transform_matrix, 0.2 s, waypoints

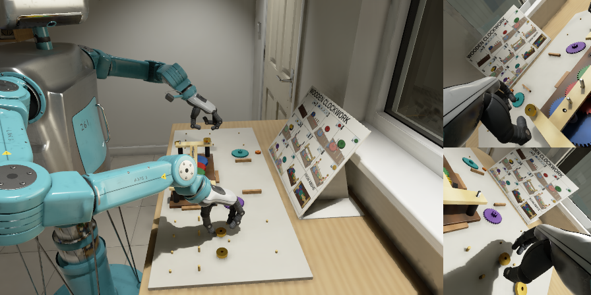R 511 -279 49, 1 0 -100, 94 35 1, 39, tips 15 20 125, 24 74 125, 7 74 126. L 484 149 122, 0 0 -100, -99 17 0, 22, tips 16 -21 107, 17 -73 108, 6 -43 74. Base. Camera 480 -863 564, 5 89 -45, 100 -6 -1
right matrix: -0.347 0.938 0.008 0.511 0.938 0.347 -0.003 -0.279 -0.005 0.006 -1.000 0.049; gripper: 0.039; thumb: 0.015 0.020 0.125; index: 0.024 0.074 0.125; middle: 0.007 0.074 0.126
left matrix: -0.171 -0.985 0.001 0.484 -0.985 0.171 0.001 0.149 -0.002 -0.001 -1.000 0.122; gripper: 0.022; thumb: 0.016 -0.021 0.107; index: 0.017 -0.073 0.108; middle: 0.006 -0.043 0.074
base: 0.000 0.000 0.000

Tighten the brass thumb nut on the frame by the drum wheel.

right matrix: -0.347 0.938 0.000 0.511 0.938 0.347 0.003 -0.272 0.003 0.001 -1.000 0.036; gripper: 0.040
left matrix: -0.171 -0.985 0.001 0.484 -0.985 0.171 0.001 0.149 -0.001 -0.001 -1.000 0.122; index: 0.016 -0.073 0.108
